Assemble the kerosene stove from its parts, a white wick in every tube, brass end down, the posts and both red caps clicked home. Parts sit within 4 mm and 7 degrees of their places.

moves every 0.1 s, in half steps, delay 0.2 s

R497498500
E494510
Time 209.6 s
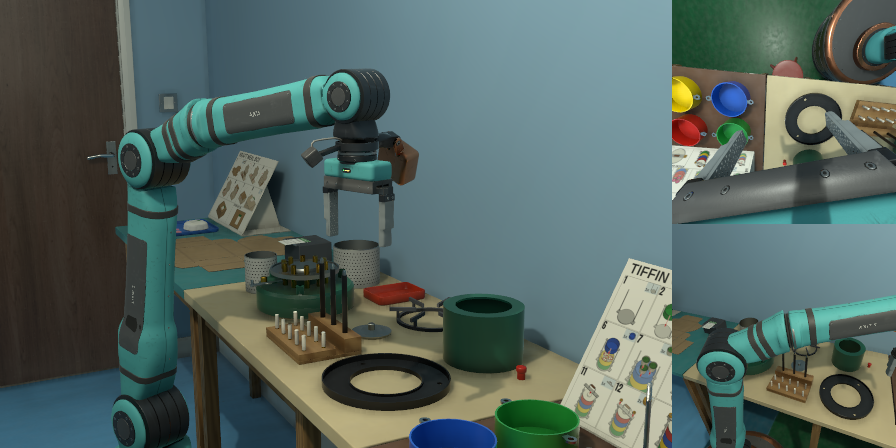C511 R507571572500600500431500572110

E481534
E462568
E443600
E431622
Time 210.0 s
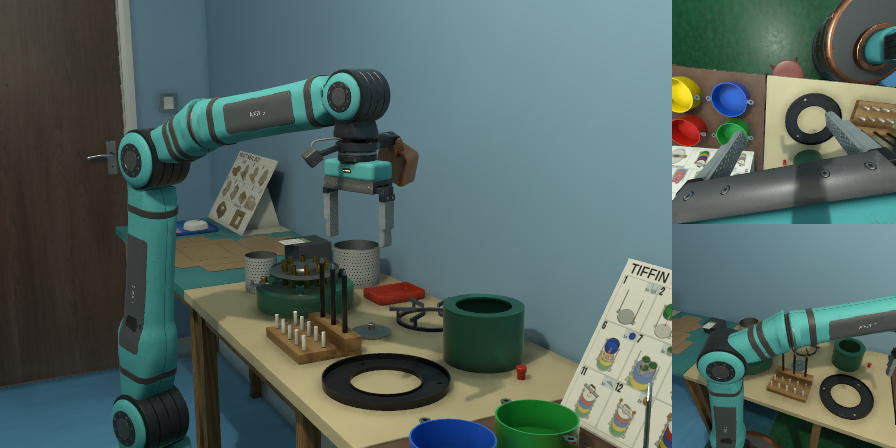C511 R507571572500600500431500572110

E428627
E435614
E452585
hold
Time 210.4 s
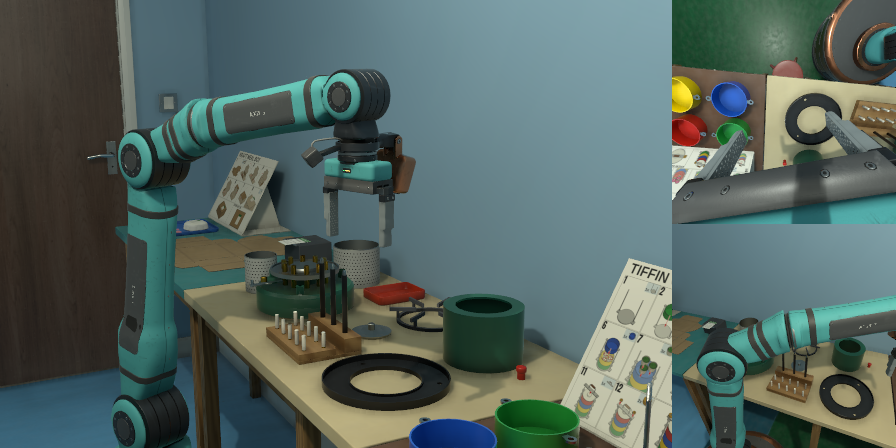C511 R507571572500600500431500572110

hold
hold
hold
hold
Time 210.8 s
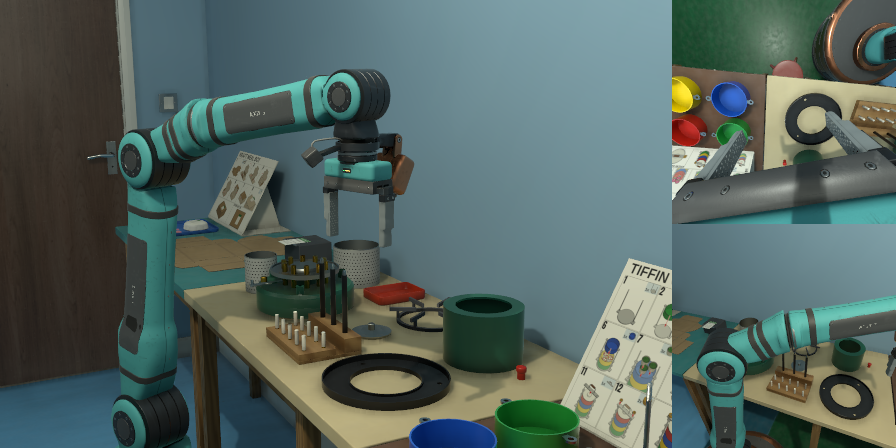C511 R507571572500600500431500572110

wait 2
R496482504501500499460
R493470513501498499460
R487466537504494496460
R478474565507490493460
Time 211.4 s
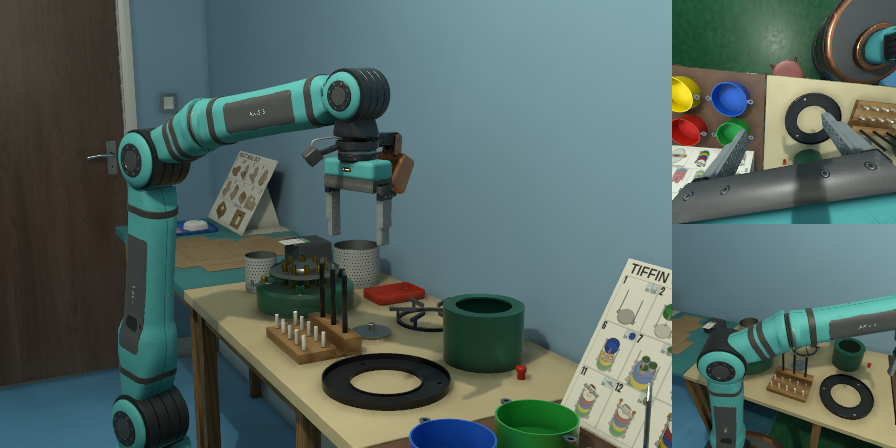C511 R507570573500600500431500572089

R469494596511486489462
R463516614514482486500
R462538623516480485500
R463550624516480485500
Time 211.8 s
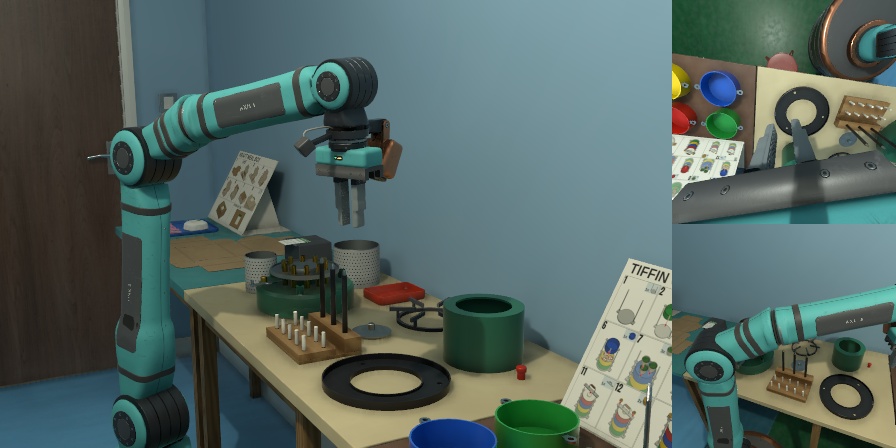C511 R503567587505600506425500567021

R463554624518480487500
R462556624519482488500
R463556625519480489500
R462556624518480487500
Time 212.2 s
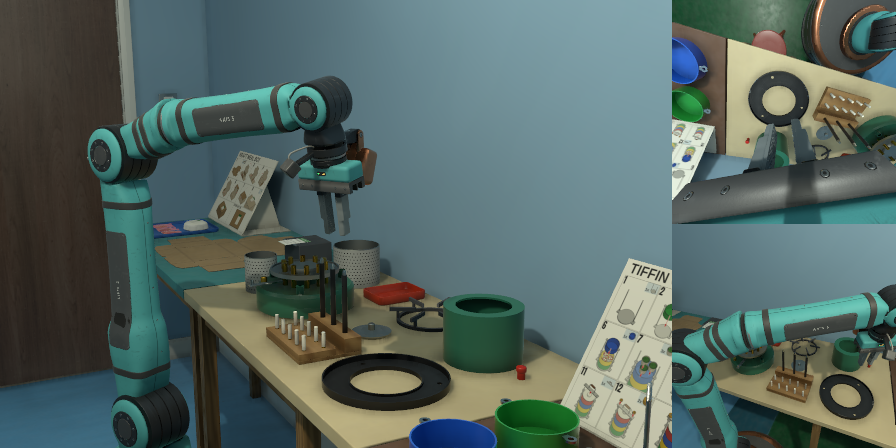C511 R498575605511598515419500558021

R463556622518480488500
R463556623519482489500
R462556623520482491500
R463556625520480491500
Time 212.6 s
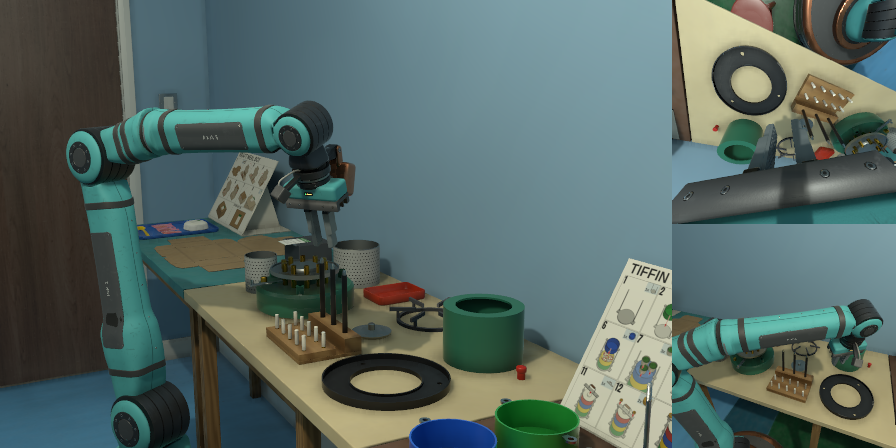C511 R493585626515595526413500549021

R464556624521480492500
R463556623520480491500
R464556622520480491500
R463556623520480492500
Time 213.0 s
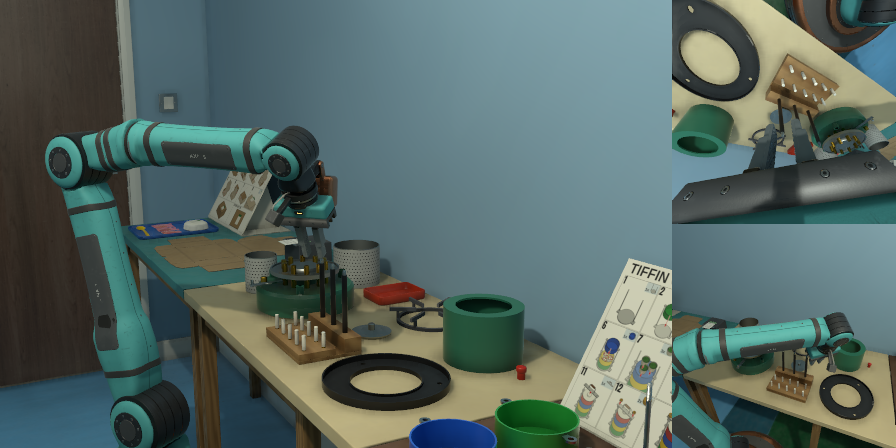C511 R487595647516591538408500538021

R464556622521480494500
R464558621522482495500
R465562619522482496500
R467566615520482497500
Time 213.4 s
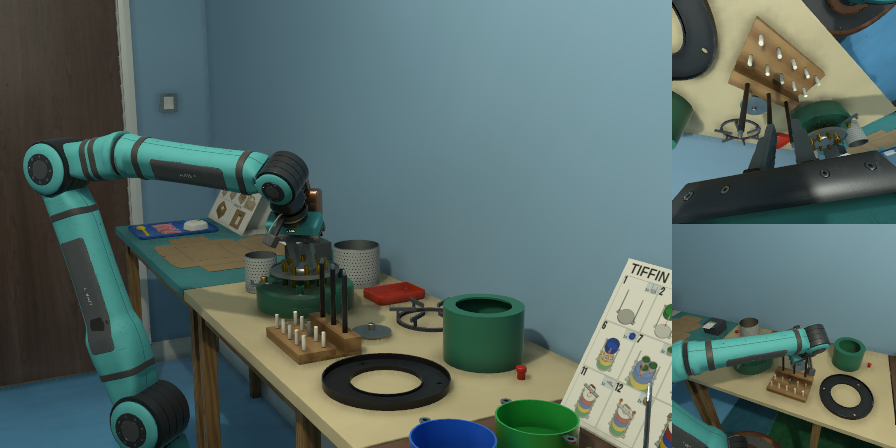C511 R481605668515585550404500528021

R470574604517484496500
R476582587516486497500
R483584558512490498500
R491578532
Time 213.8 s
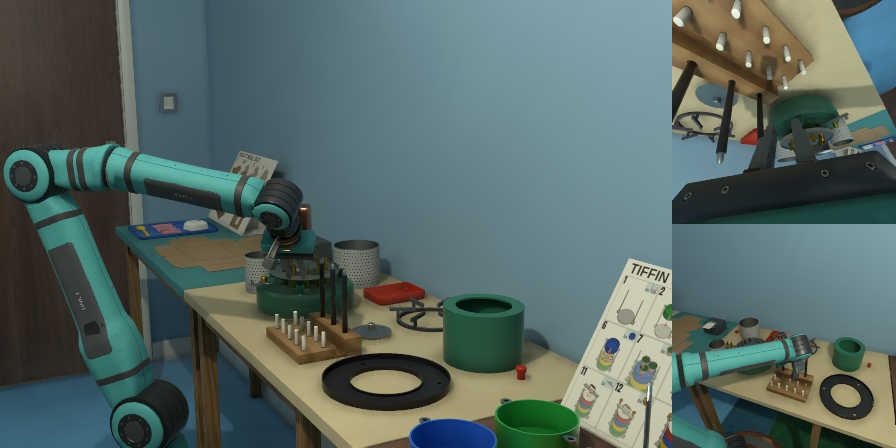C511 R475617688511579560402500518021

R496560511
R498542502
R498524498
hold
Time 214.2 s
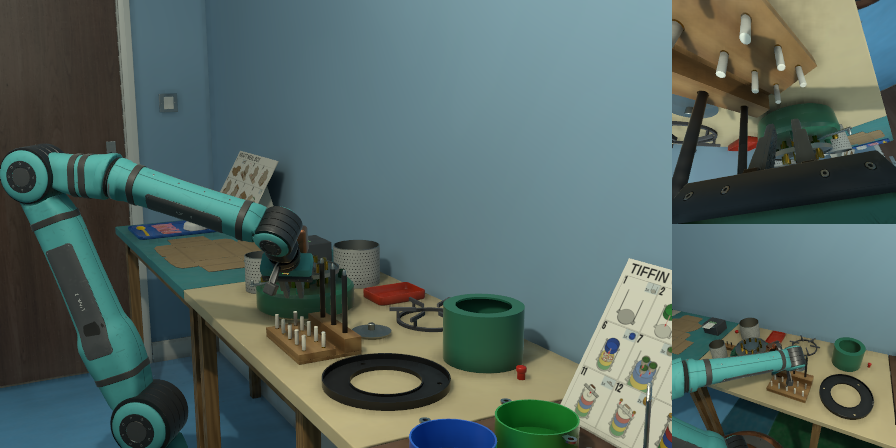C511 R474630693509577564401500515021

hold
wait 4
R500496498
hold
hold
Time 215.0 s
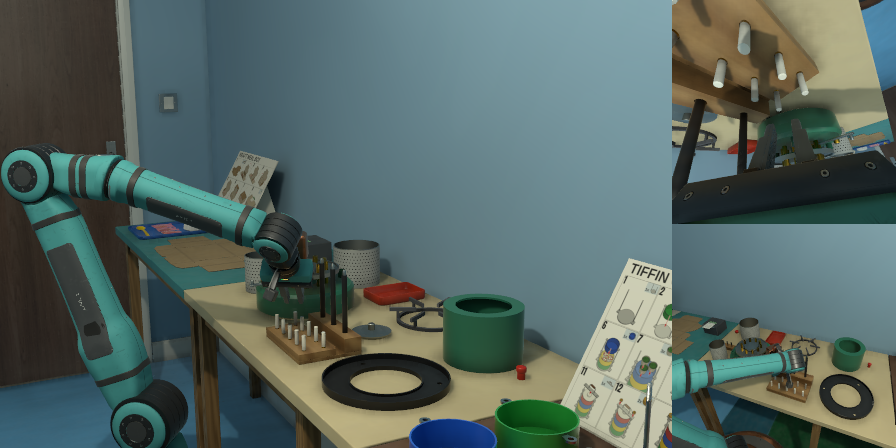C511 R474632693509577564401500515021

hold
R499510496
R501524496
R501538496
R500544498
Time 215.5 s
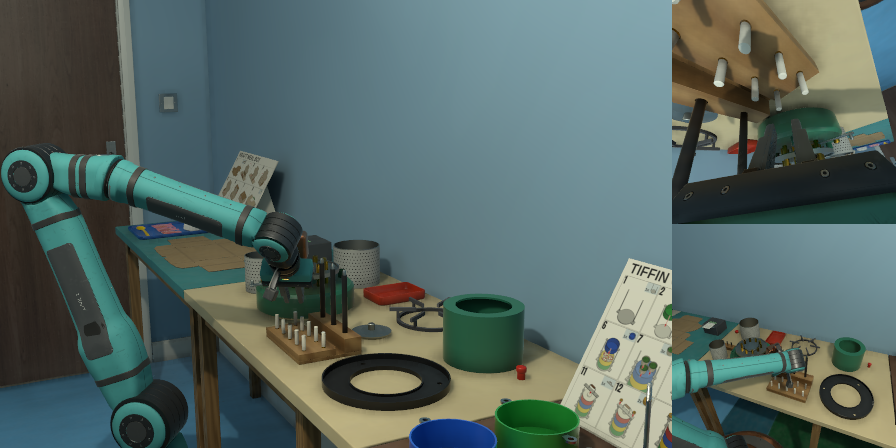C511 R474632693509577564401500515021

R500540498
R500530498
hold
R498506498
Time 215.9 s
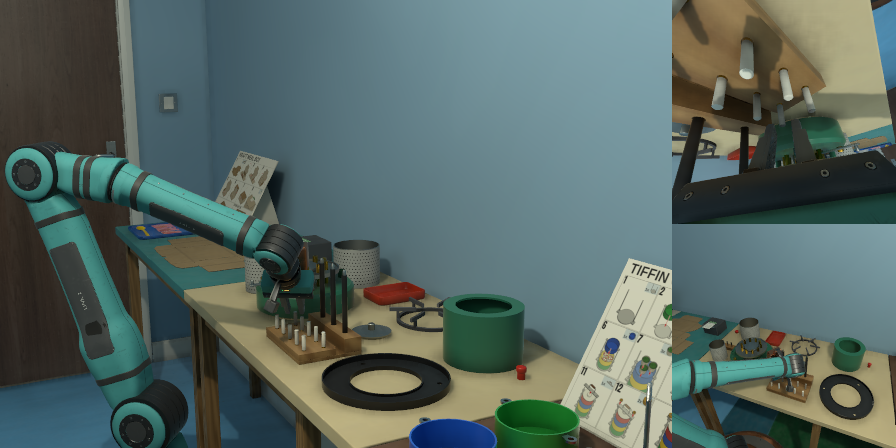C511 R474640693509577564401500515021

hold
R498498498500500500478
hold
hold
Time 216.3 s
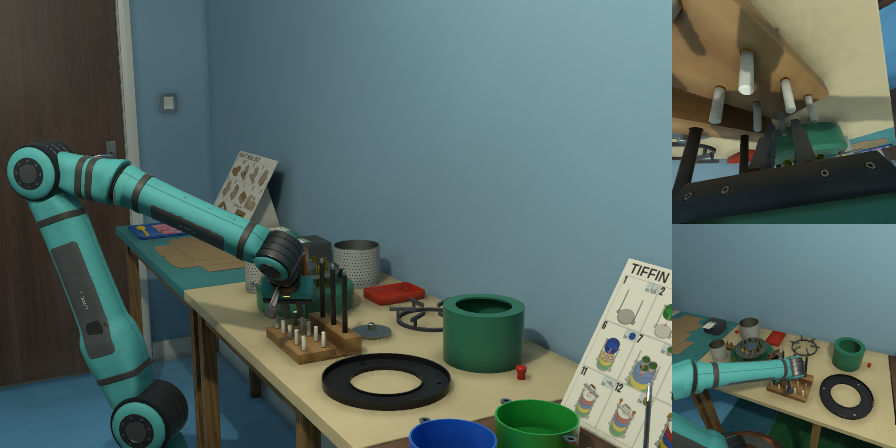C511 R474642693509577564401500515020

hold
R500496500
R500484500
R500466500
R501436504
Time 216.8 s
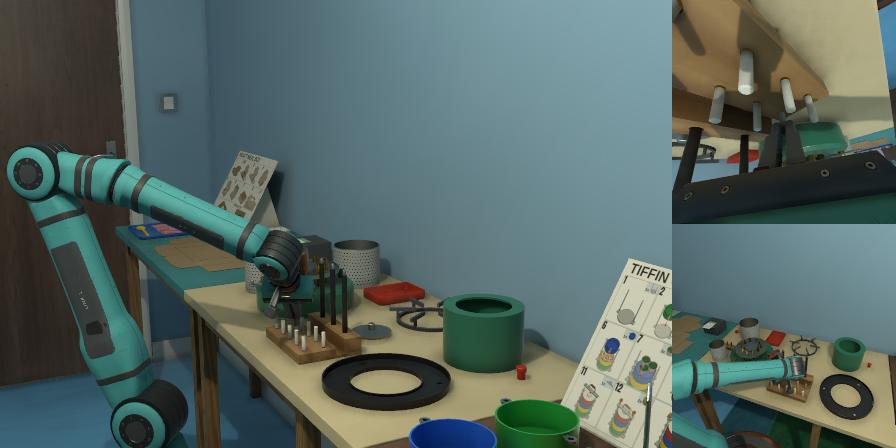C511 R474641693509577564401500515006

R500412514
R506400540
R510400565
R513412591
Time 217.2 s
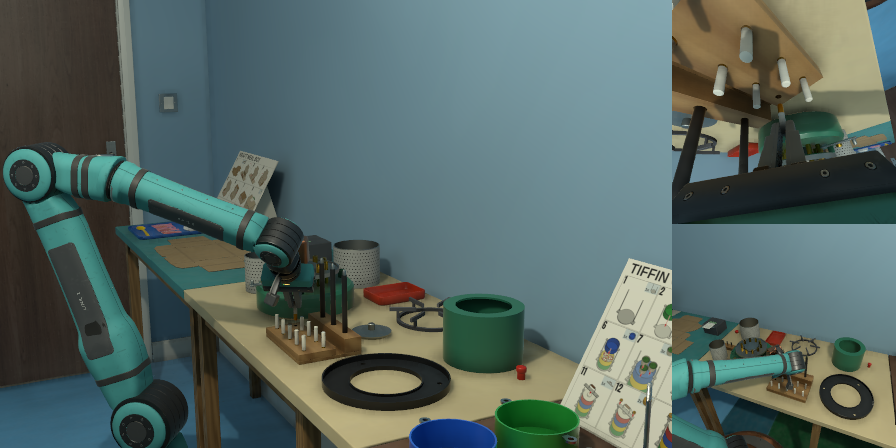C511 R474633694509577563401500515006

R515424605
R515438617
R518446623
R518454625
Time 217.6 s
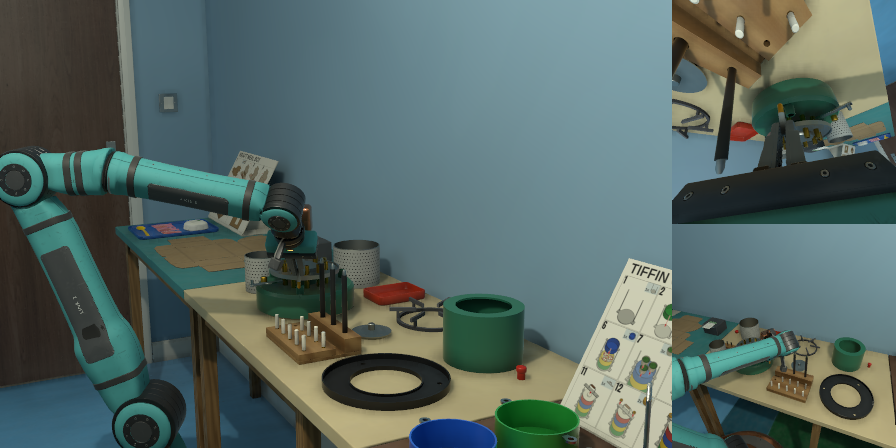C511 R476618707509577563401500515006

R519456627
R519462629
R519466629
R519476627
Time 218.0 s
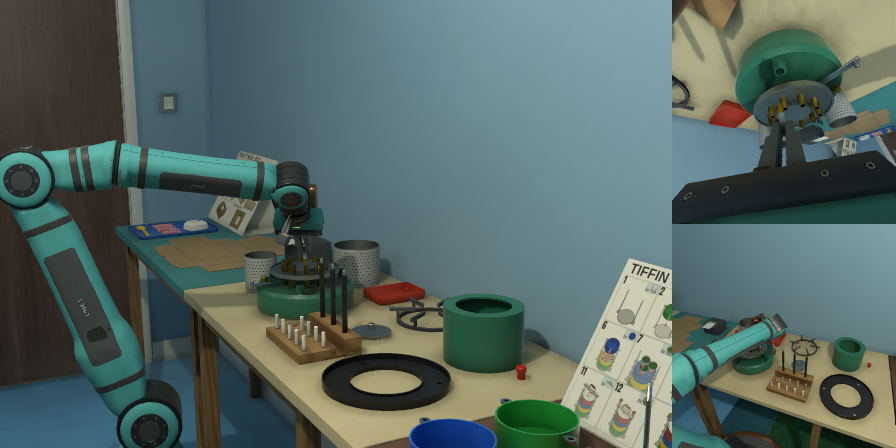C511 R480609728509577563401500515006

R517490619
R513510599
R509526574
R504534544
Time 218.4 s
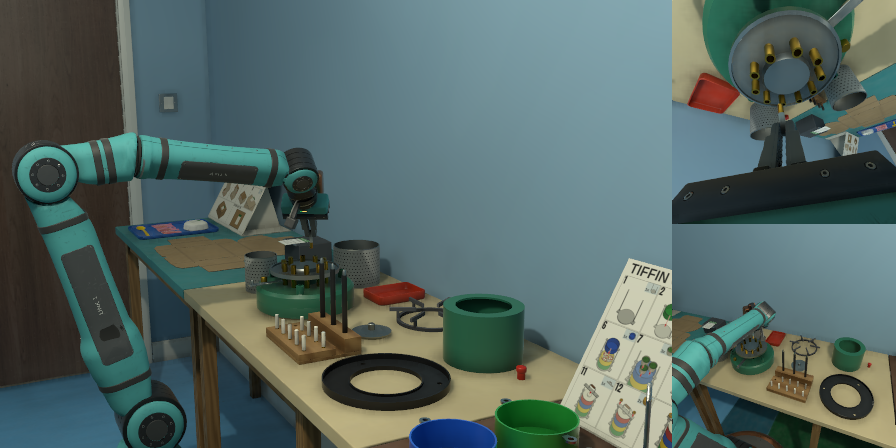C511 R483605749509577563401500515006

R501532522
R501520508
hold
R500502498
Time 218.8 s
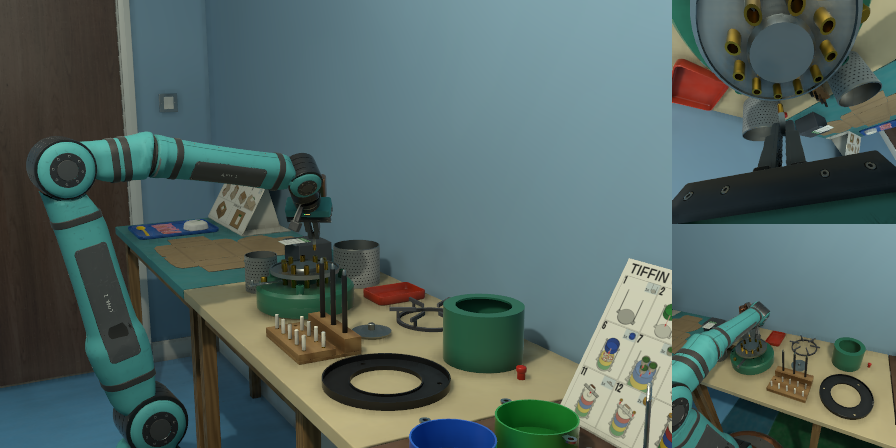C511 R484610759509577564401500515006

hold
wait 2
R498500498
R498506498
R498510498
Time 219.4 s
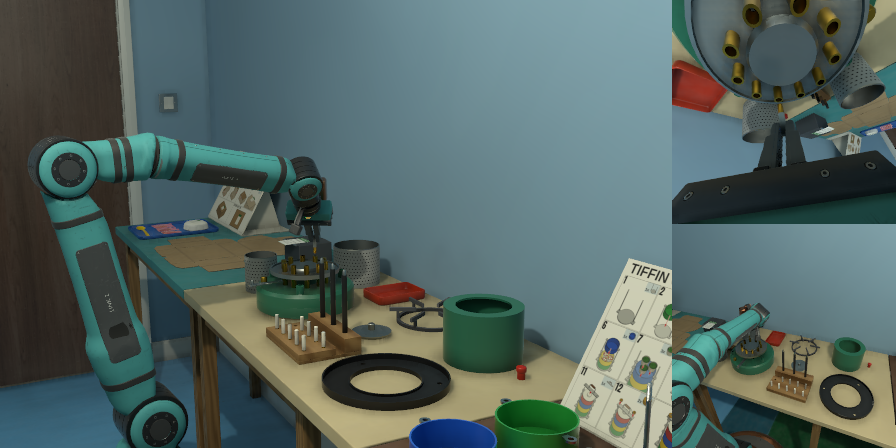C511 R484611759509577564401500515006

R498512498
R498512498
R498512498
R498512498
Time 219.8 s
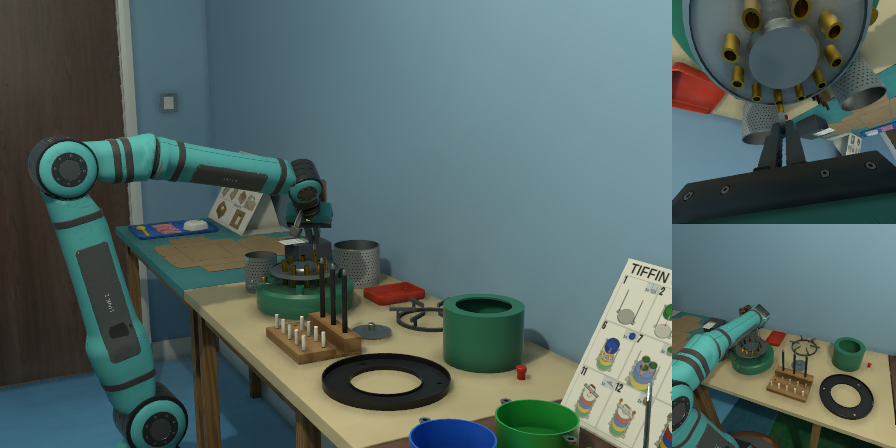C511 R484613759509577564401500515006

R500512500
R500512498
R498512498
R498512498
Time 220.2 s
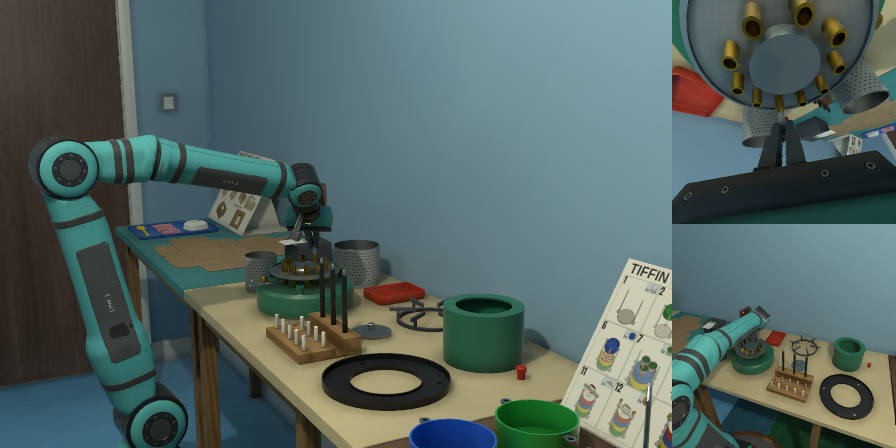C511 R484615759509577564401500515006

R498512498
R498510500
hold
hold
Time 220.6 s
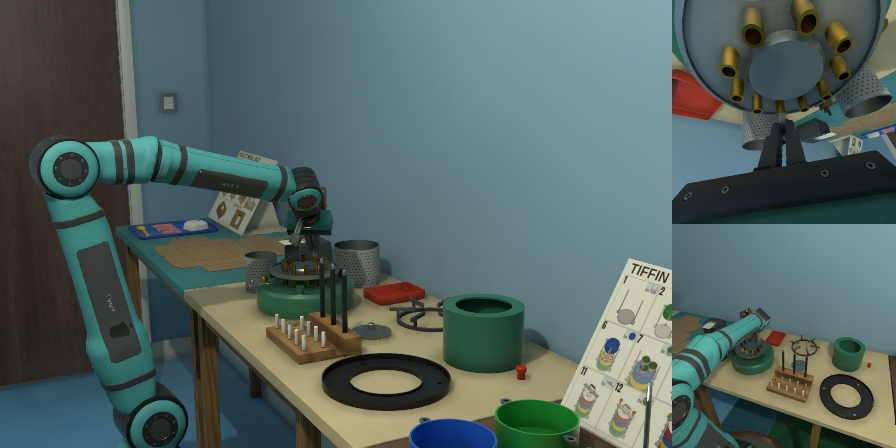C511 R484618759509577564401500515006

hold
R498498498500500500515
hold
hold
